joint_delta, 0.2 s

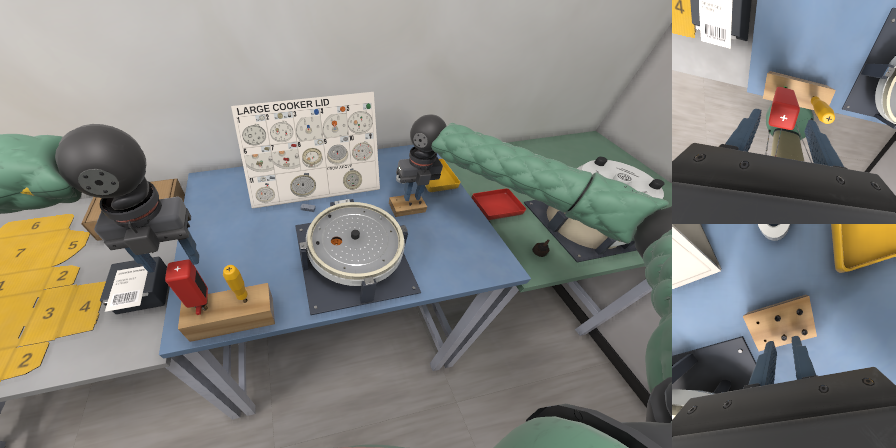R joints 52 53 -61 100 68 -91 42, 765 -352 65, -1 0 -100, -2 -100 0, 23. L joints 94 61 -97 142 -92 86 -96, 493 213 251, 0 0 -100, 6 -100 0, 62. Torso joints 781. Base. Head -10 48. Camera 141 -14 688, 66 -11 -74, -17 -99 0

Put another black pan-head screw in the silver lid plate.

R502503489499497513502500 L500500500500501500500500 B500500500
